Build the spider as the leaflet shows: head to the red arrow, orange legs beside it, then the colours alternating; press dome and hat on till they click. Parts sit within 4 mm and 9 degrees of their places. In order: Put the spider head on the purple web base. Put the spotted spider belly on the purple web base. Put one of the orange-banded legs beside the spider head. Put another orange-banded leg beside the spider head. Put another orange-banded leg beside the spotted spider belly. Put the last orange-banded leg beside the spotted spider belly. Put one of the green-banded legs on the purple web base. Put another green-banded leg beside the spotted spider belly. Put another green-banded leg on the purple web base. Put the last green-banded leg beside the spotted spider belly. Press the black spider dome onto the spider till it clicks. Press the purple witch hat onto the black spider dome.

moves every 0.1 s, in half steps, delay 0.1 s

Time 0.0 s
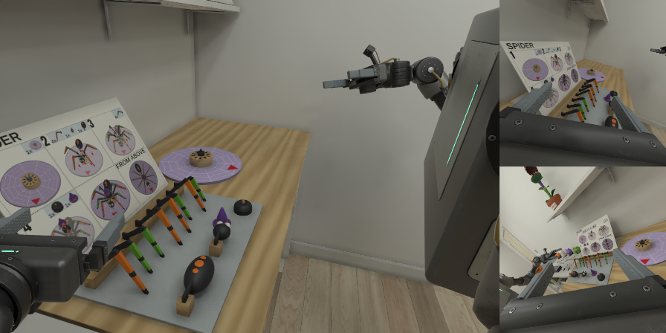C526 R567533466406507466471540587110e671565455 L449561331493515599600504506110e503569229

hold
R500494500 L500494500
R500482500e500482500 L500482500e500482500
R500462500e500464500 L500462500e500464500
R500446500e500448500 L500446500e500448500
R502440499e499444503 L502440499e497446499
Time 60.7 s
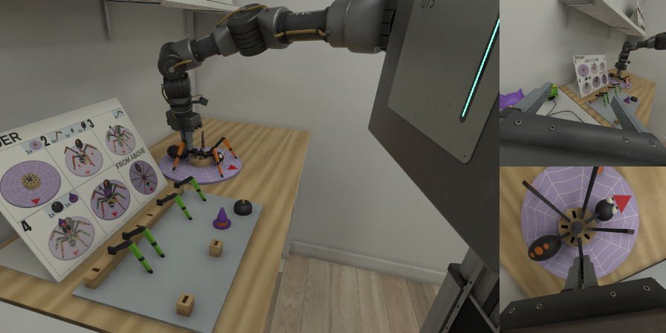C526 R457599482509599514585500447005e505504460 L449544273455515588589504545110e539552200

R499512498
R500512500
R500512500
R500514500
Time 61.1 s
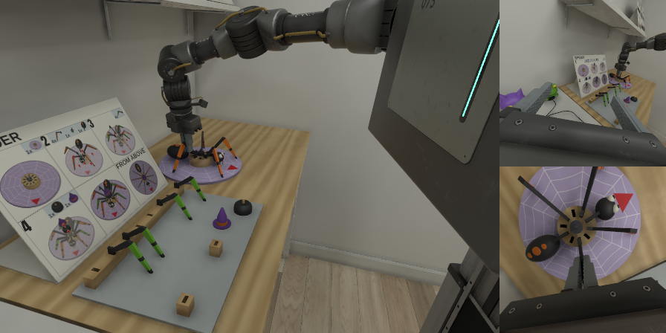C526 R457601482509599515585500447005e504506459 L449544273455515588589504545110e539552200

R500514500
R500514500
R500512500
R500510500
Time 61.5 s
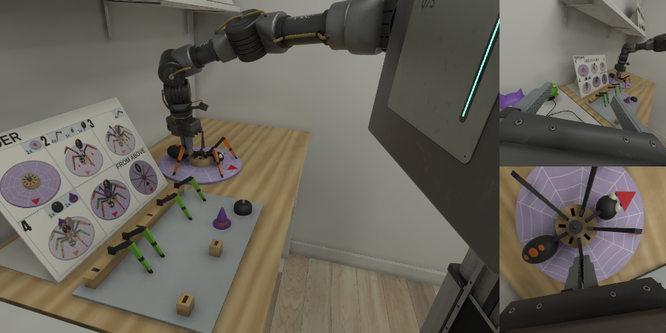C526 R457604482509599514585500447005e504508458 L449544273455515588589504545110e539552200

hold
hold
hold
R500502500500500500510
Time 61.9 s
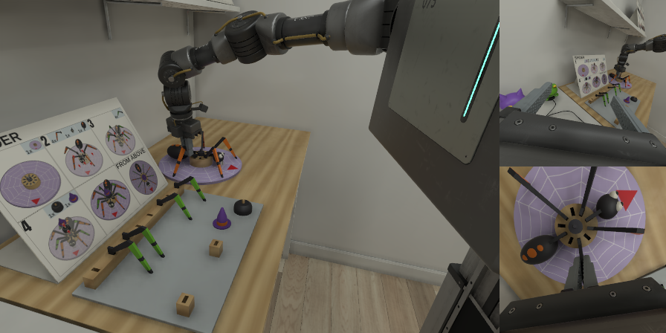C526 R457604482509599515585500447005e504508458 L449544273455515588589504545110e539552200

R500502500500500500509
hold
R503494501
R502466499
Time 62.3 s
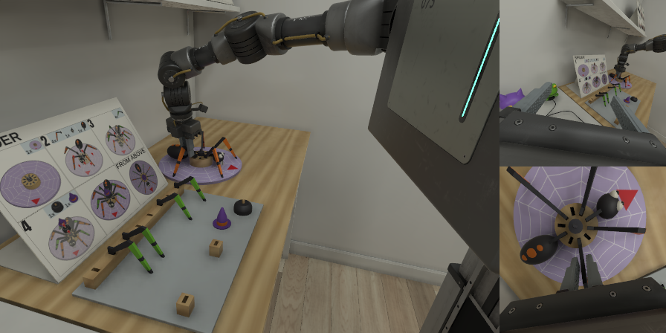C526 R457605482509599515585500447014e504508458 L449544273455515588589504545110e539552200

R501434497
R497400486500494500500
R497390467500484500500
R493410428500466500500e513422515
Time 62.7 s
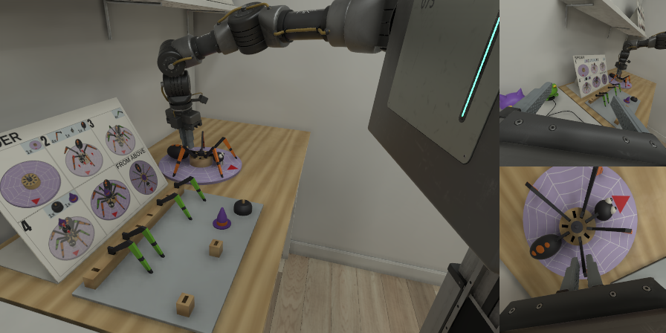C526 R457592481508599515586500449014e507497463 L449544273455515588589504545110e539552200

R493448391499448498500e503438501
R490480361499436498500e488460484
R486494347499428498506e475478468
R486500338500426500500e465486455
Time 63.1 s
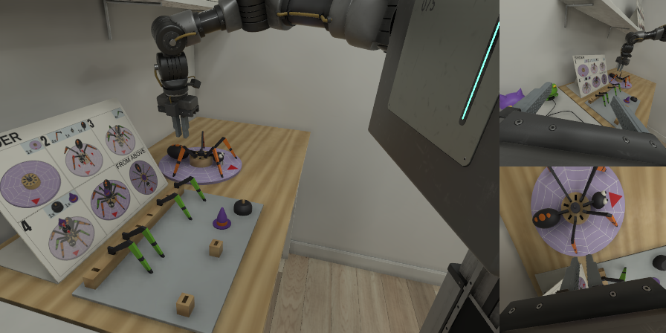C526 R455582460503599517598501480014e506488461 L449544273455515588589504545110e539552200

R488502341500426500500e458490443
R486500338500424500500e455490433
R488500337499424498500e452492424
R486498338499426498500e453488414
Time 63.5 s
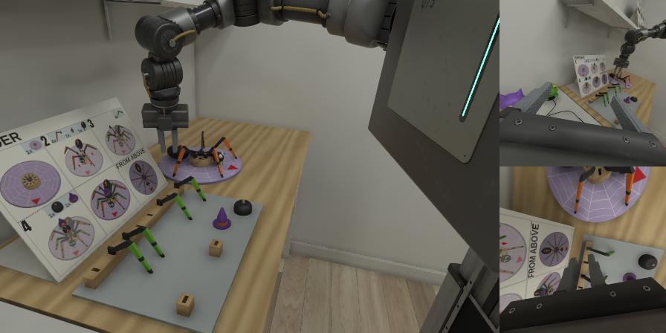C526 R452582430494598517596500529020e497486449 L449544273455515588589504545110e539552200

R487500339497426499500
R487500339498426501500
R488500337500424500500
R489510338500426500500
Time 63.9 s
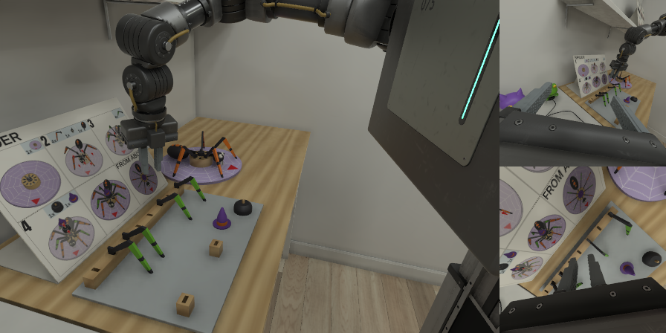C526 R449582399488598512571500571020e489485431 L449544273455515588589504545110e539552200

R490522345500428500500e471508388
R491542367498440501500
R492558394498452501500
R497564437500470500500
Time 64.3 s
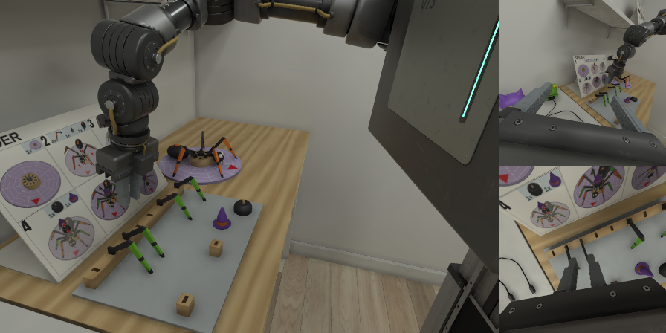C526 R447587372484598506534500594020e484489412 L449544273455515588589504545110e539552200

R498552471
R499530494498496501500
hold
hold
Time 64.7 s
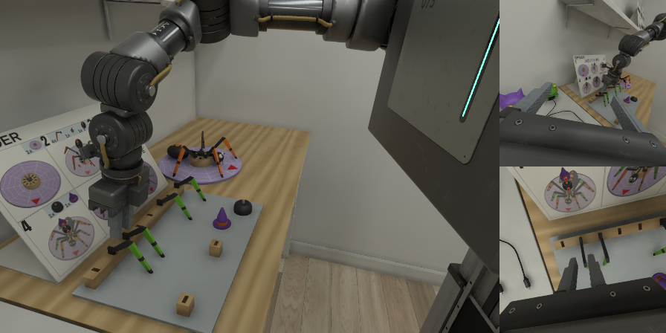C526 R447596366483599504524500597020e484495408 L449544273455515588589504545110e539552200

hold
hold
R500510500
R501524502
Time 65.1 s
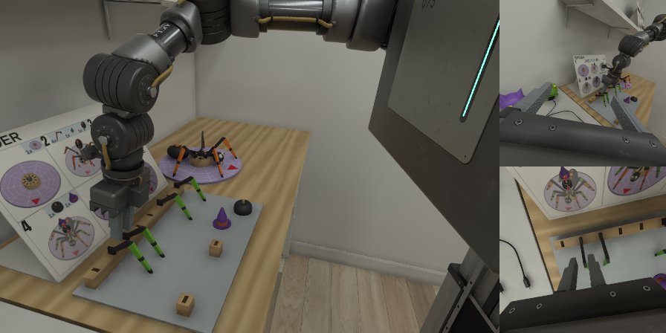C526 R447596366483598504524500597020e484495408 L449544273455515588589504545110e539552200

R501540502
R501548502
R500546500
R502536499
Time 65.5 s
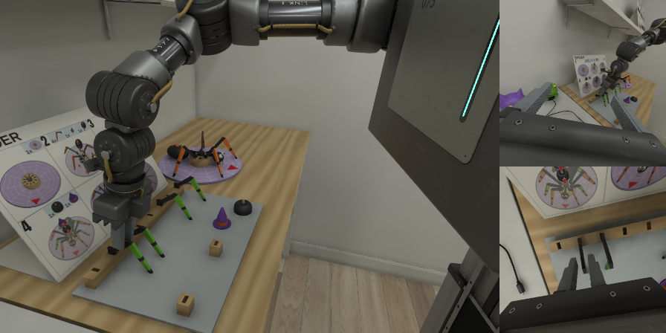C526 R447604366483599504524500597020e484501407 L449544273455515588589504545110e539552200

R500520500
hold
hold
R500500500500500500480
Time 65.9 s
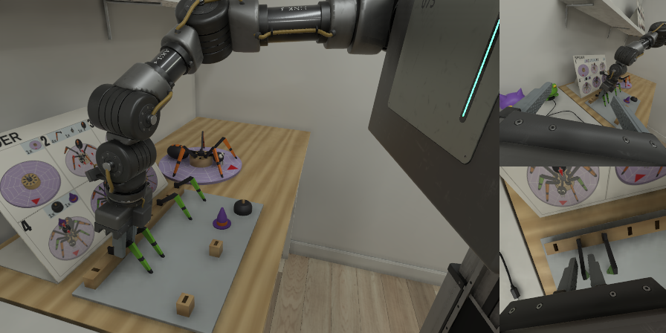C526 R447607366483599504524500597020e484503406 L449544273455515588589504545110e539552200

hold
hold
hold
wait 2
R502472499
